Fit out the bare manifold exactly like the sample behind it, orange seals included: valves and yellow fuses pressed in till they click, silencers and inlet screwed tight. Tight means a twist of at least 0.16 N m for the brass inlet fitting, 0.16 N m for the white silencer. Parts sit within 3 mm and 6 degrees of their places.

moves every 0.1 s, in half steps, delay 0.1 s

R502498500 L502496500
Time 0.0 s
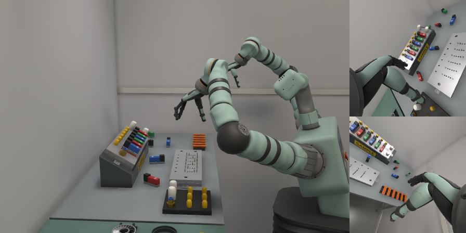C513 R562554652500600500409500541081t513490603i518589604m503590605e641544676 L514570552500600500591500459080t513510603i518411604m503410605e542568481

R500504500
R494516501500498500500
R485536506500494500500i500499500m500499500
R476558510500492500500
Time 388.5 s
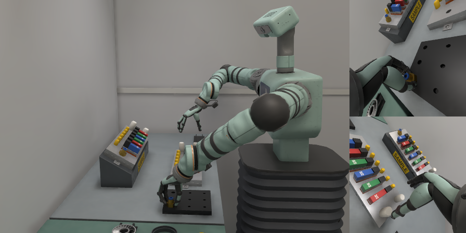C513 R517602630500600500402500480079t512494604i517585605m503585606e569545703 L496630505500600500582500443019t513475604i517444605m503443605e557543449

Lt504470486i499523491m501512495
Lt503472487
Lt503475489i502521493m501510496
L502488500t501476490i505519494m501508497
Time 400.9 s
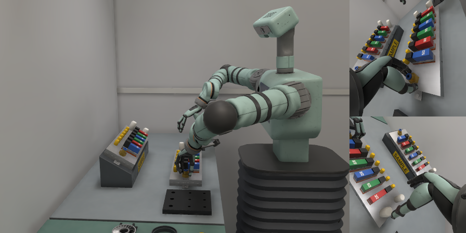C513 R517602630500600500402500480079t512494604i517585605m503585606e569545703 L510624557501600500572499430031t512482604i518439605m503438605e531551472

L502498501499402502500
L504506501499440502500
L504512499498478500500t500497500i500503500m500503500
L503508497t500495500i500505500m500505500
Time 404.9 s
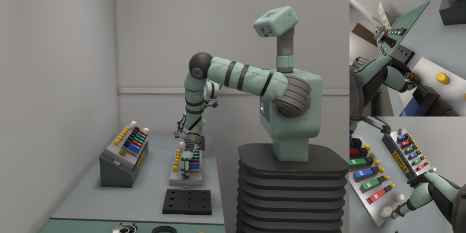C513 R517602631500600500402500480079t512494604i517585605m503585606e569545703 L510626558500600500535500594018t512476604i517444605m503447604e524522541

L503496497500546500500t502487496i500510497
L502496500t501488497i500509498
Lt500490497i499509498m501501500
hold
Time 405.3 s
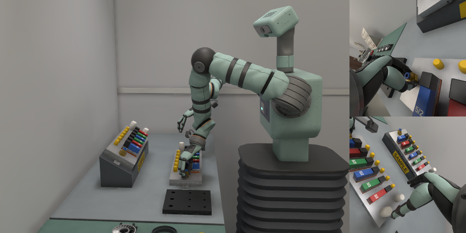C513 R517602630500600500402500480079t512494604i517585605m503585606e569545703 L510626558500600500561500579018t512476604i518443606m503446604e526518542

Lt501494499i500506499m500501500
Lt500499500i500501500m500501500
Lt500501500i500499500m499500500
L501498498t500501500i500499500m500499500
L501496498t500502499i500498499m500498499
L501490498t501503500i500498500m500497500
L502486500500482500500t501505500i500496500m500494500
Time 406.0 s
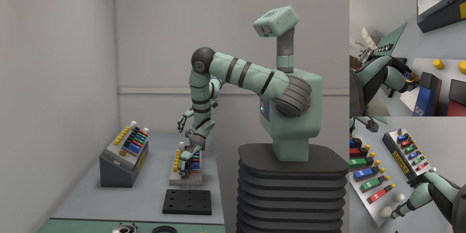C513 R517602631500600500402500480079t512494604i517585605m503585606e569545703 L510626558500600500561500579024t512479604i518441606m503444605e526517542

L502488500500442500500t500504500i500497500m500494500e489518488
L502494500500410500500t500503500e481534480
L501498498500398500500i500500499
L500500500500398500500
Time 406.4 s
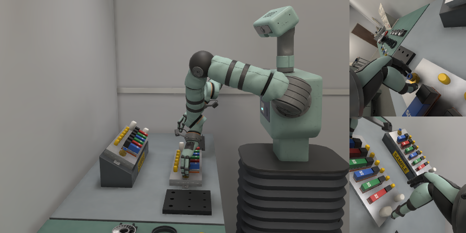C513 R517602631500600500402500480079t512494604i517585605m503585606e569545703 L510624558500600500516500599032t513482604i518438606m503438605e524521540

L500498500502398500500m500500501
L502498500502398500500
L501498498500398500500
L500498498500398500500
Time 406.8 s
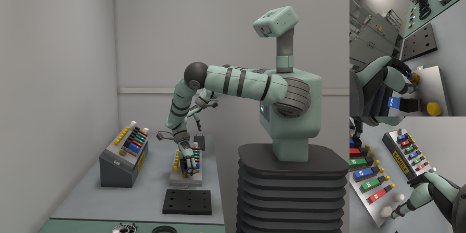C513 R517602631500600500402500480079t512494604i517585605m503585606e569545703 L510624559500600500434500575032t513483604i518438605m503438606e519531530

L500498498502398500500
L499498496502396500500
L499498496500396500500
L501498496500398500500
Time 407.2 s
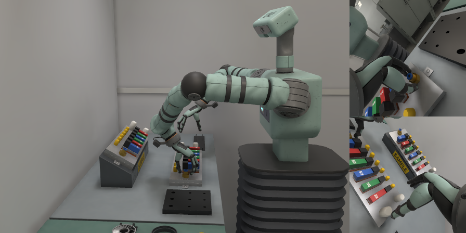C513 R517602631500600500402500480079t512494604i517585605m503585606e569545703 L510624559500600500401500515032t513483604i518438605m503438606e517536518

L501498496502398501500
L501498496502398501500e515498414
L503498495502398501500
L503496497500396502500
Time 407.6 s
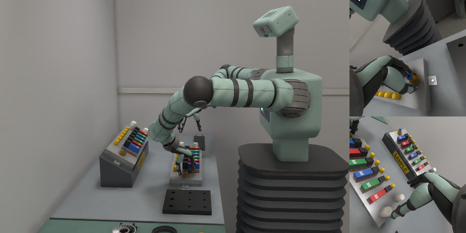C513 R517602630500600500402500480079t512494604i517585605m503585606e569545703 L509625558500600499426500433032t513483604i518438605m503438606e520537495

L503498497502396500500
L503498497502398501500
L500496502500398502500
L503496503502396500500
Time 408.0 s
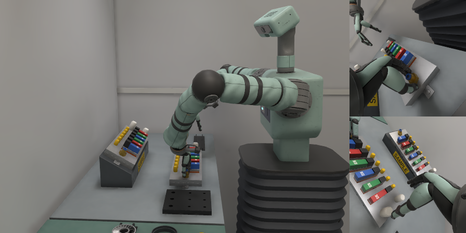C513 R517602630500600500402500480079t512494604i517585605m503585606e569545703 L509625557500600500486500401031t513483604i518438605m503439605e523532487

L505496503502396500500
L502494501500396502500e494454571
L503496497499396502500e492494537
L506500492496398501500e487534505
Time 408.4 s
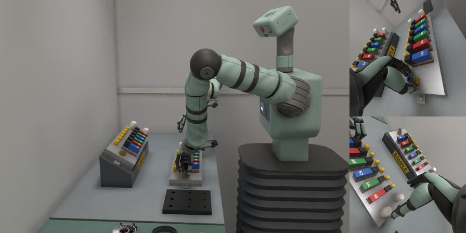C513 R517602631500600500402500480079t512494604i517585605m503585606e569545703 L509624559500600502561501421032t513483604i518438605m503438606e523518500

L506500492498398500500e482562494
L507500494498414500500e483572488
L508508498498456500500e489562488
L504512501498488500500t500496500i500503500m500505499e495540495
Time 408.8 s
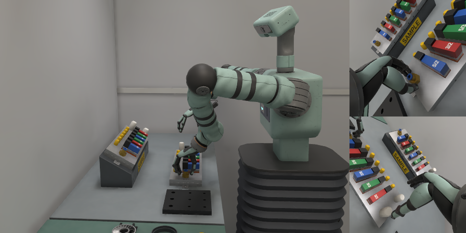C513 R517602630500600500402500480079t512494604i517585605m503585606e569545703 L510625557500600501597500477032t513483604i518438605m503438606e520529499

L502506501
Lt500496500i500504500m500505500
Lt500496500i500503500m500504500
Li500503500
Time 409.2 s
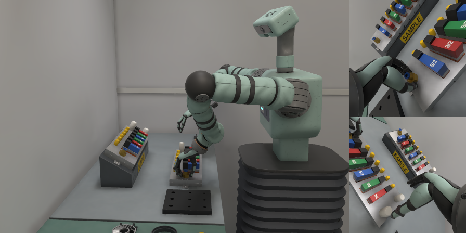C513 R517602630500600500402500480079t512494604i517585605m503585606e569545703 L510627557500600500598500478023t513478604i518442605m503444605e519534498

Lt500499500i500501500m501500500
L502496500500518500500t501488496i499508498m501504498
L502496500500558500500t502476491i499515495m501507497e514486462
L500498500500590500500t503472488i499518494m500510496e519474452
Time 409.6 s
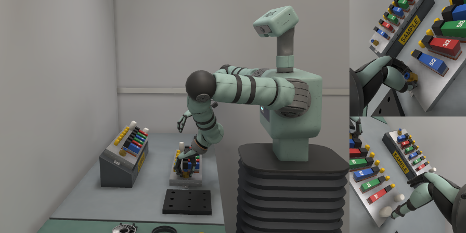C513 R517602631500600500402500480079t512494604i517585605m503585606e569545703 L510627557500600500592500460019t513476604i517443605m504445605e521532494

L500496500502602500500t504472488i499518493e518468465
L500496500502604500500t504472487i499518493
L500496502500606500500t504474489i500517494
L500496502500606500500t503477491i500516495m501506498
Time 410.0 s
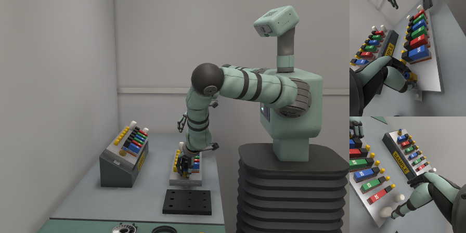C513 R517602630500600500402500480079t512494604i517585605m503585606e569545703 L510627557500600500546500411017t513475603i517444605m503446604e523527490

L500496502500604500500t503479492i500514496
L500496502500604500500t503482493i500512496m501504498e485514532
L503496503500604500500t502484495i500510497m501503499
L503496503500604500500t501486496i500509498
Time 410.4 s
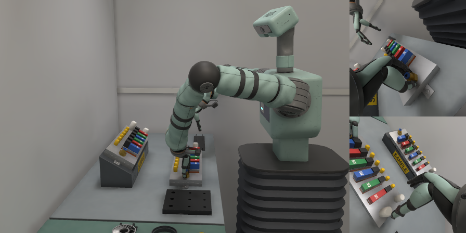C513 R517602630500600500402500480079t512494604i517585605m503585606e569545703 L509627558499600500468500405018t513475604i518443605m503446604e522526494

L505496503500604500500t501487496m500503499
L504496501498604500500m500503499
L504496501498604500500t502487496
L504496501498604500500t503486496i499510497e493510592
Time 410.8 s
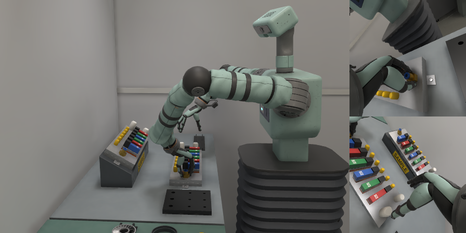C513 R517602631500600500402500480079t512494604i517585605m503585606e569545703 L509627558500600501410500456018t512475604i518443605m503446605e518531507

L504496501498604500500
L504496501500604500500t503483494i499513496m501506498
L506496499500604500500
L506496499499604502500
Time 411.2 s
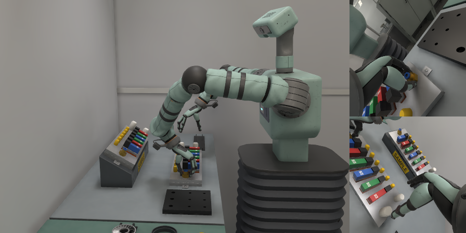C513 R517602631500600500402500480079t512494604i517585605m503585606e569545703 L510627559500600501409500542018t513476604i518444605m504447605e518531529

L504496499499604502500e522476575
L503496497498604500500t501485496i499511497m500504499e521474555
L503496495500604500500t501483495i499512497m500505499e510484526
L503496495500602500500t501484495e509480512
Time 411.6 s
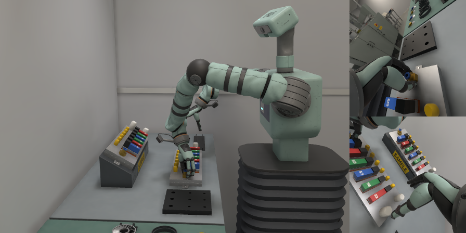C513 R517602631500600500402500480079t512494604i517585605m503585606e569545703 L510627558500600500467500594018t513476604i518444605m503447605e522527539

L503496495500602502500t501485496i499510497m500504499e509480510
L503496497500602502500t502487497i499508498m500503499e510474506
L501496498500602500500t501490497i500507498m500502499
L501496498500586500500t501492498i500506498m500501499
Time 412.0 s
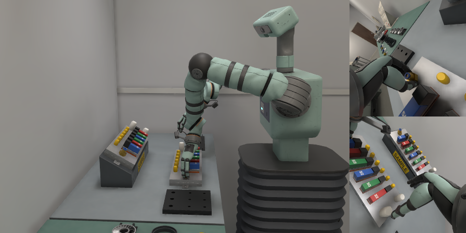C513 R517602630500600500402500480079t512494604i517585605m503585606e569545703 L510627558500600500543500590018t513476604i518443605m503447605e524521541

L501496498500546500500t500493498i500505498
L502496500
hold
Lt500491497i499508498
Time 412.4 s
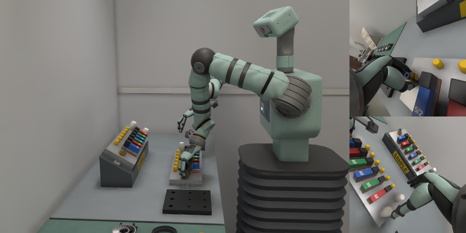C513 R517602631500600500402500480079t512494604i517585605m503585606e569545703 L510627558501600500561500579019t513476604i518443605m503446605e525518542

Lt500494498i500505499
Lt500499500i500501500m500501500
Lt500501500i500499500m500499500
Lt500502500i500498500m500498500
L501496498t500502500i500498500m500497500
L501488498t500503500i500497500m500497500
L501484498500484502500t500504500i500497500m500496500
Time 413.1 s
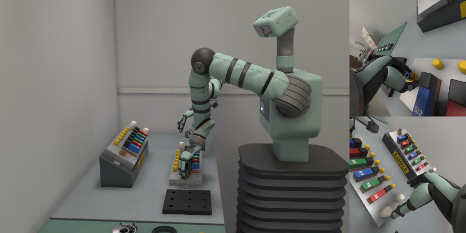C513 R517602631500600500402500480079t512494604i517585605m503585606e569545703 L510626558500600500560500580023t513478604i518440605m503444605e525518542

L501490498500442502500i500499500
L502496500500408500500t500503500i500501500m500496500
L502498500500398498500i500501500m501498500
L500498500502396500500
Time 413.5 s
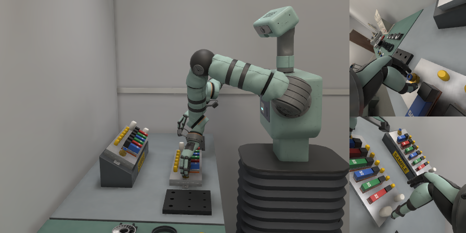C513 R517602631500600500402500480079t512494604i517585605m503585606e569545703 L510625558499600500525500597030t513482604i518438605m503440605e524521540

L500498500502396500500
L502498500500396500500
L502498500500396500500
L500498498500396500500
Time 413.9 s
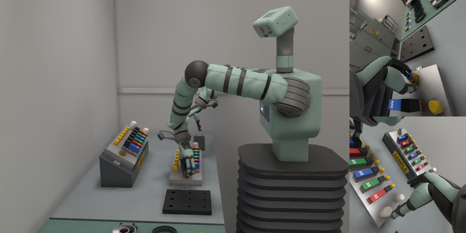C513 R517602631500600500402500480079t512494604i517585605m503585606e569545703 L510625559500600500448500585031t513483604i518439605m503439605e520529533

L499498496502398500500
L499498496502398500500
L501498496500396500500
L501498496500396502500
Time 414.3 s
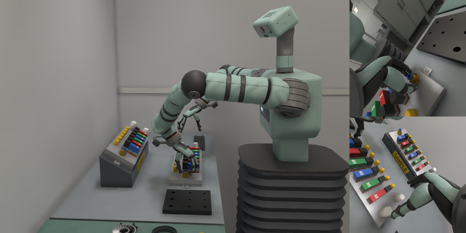C513 R517602631500600500402500480079t512494604i517585605m503585606e569545703 L510625559500600500403500523031t513483604i518439605m504439605e517536519

L501498496502396501500
L501498496502396501500
L501498496502396500500e521492417
L501498496502396500500
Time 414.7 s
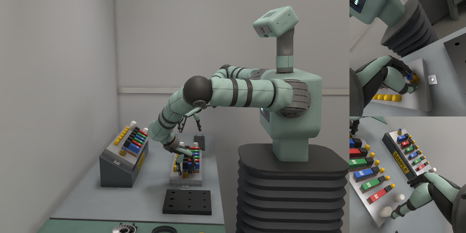C513 R517602630500600500402500480079t512494604i517585605m503585606e569545703 L509625558500600499422499438031t513483604i518439605m504439605e520537495

L503498497500396502500
L504498499500396502500
L502498501502394501500m499498500
L503496505502396501500m499497500
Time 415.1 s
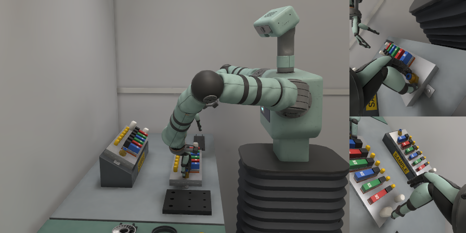C513 R517602630500600500402500480079t512494604i517585605m503585606e569545703 L509625557501600499480499402030t513483604i518439605m504440605e523531488

L503496503500396500500m499498500
L502496500499396502500e493462567
L503496495499396502500e491504531
L506498492499396502500m500501500e486542501
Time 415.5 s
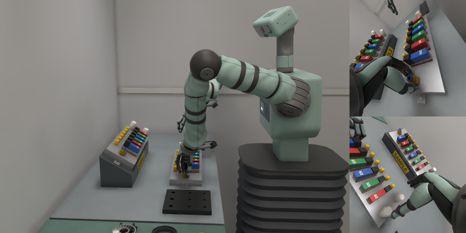C513 R517603631500600500402500480079t512494604i517585605m503585606e569545703 L509625559501600502565501424032t513483604i518439605m503438605e522519501

L509498494498396500500e481572490
L509502494496414501500e483582488
L506508499496454501500e488562495
L504510501t500496500i500504500m500504500e495536497
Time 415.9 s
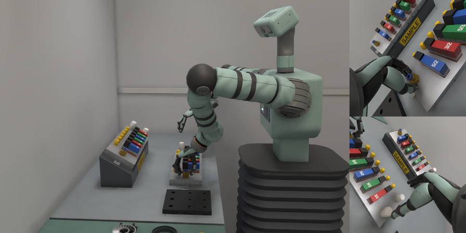C513 R517602630500600500402500480079t512494604i517585605m503585606e569545703 L510625557500600501598500479031t513483604i518439605m503439605e520531499

Li500505500m500505500
L504498499t500496500m500505500
Lt500496500i500504500m500504500
Li499500500
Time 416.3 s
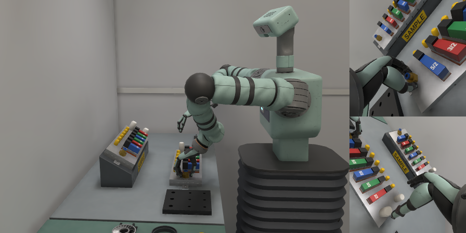C513 R517602631500600500402500480079t512494604i517585605m503585606e569545703 L510627557500600500599500485023t513479604i518442605m503443605e519535498

Li500503499
L502498500500516500500t501485496i499512497m501505498
L502498500500554500500t503474489i499520493m501509496
L502498500500584500500t503473489m501509496e519474448
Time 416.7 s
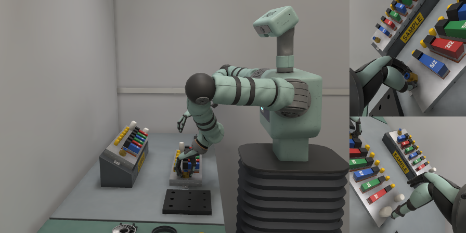C513 R517602631500600500402500480079t512494604i517585605m503585606e569545703 L510627558500600500594500467019t512476604i517444605m504445605e520535494

L500496498502596500500i500519493m500510496
L500496500502598500500t503477491i500518494m500509497e515464478
L500496500500598500500t503479493i499516495m500507498
L500496502500598500500t503483494i498513496m501504499
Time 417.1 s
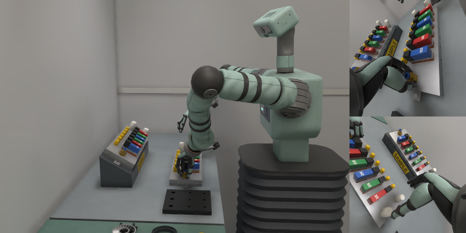C513 R517602630500600500402500480079t512494604i517585605m503585606e569545703 L509627557500600500547500412017t512475604i519444605m503447605e524527489

L500496502500596500500t503486496i499511497m501503499
L500496502500596500500t503490497i499509497m501502499
L502496501500598500500t502492498i499507498m500501499
L502496501500598500500t502493499i499506499
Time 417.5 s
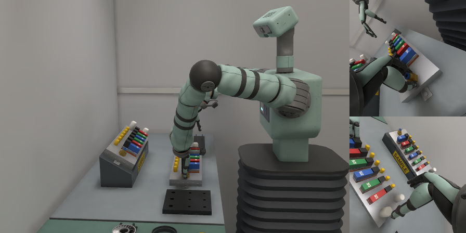C513 R517602630500600500402500480079t512494604i517585605m503585606e569545703 L509627558500600500485500401018t513476604i518444605m503447605e522525493

L502496501498596500500t502491498i500507498m500501500
L502496501498596500500t502488497i500510498m500502500
L504498501500596500500t501489497
L504498501500594500500t501484495i499513496m501504499
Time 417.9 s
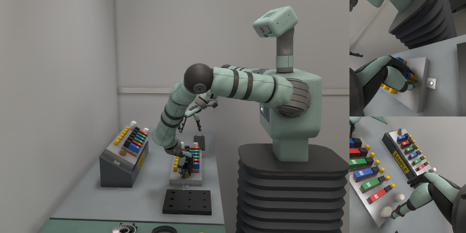C513 R517602631500600500402500480079t512494604i517585605m503585606e569545703 L509627558500600501422500438018t513476604i519443606m503447605e519529505

L504498499498590500500t502480493i498516495m501505498
L504496499498588500500
L504496499498588500500t503479493i499516495m500506498
L504496499500588500500t503480493e504508559
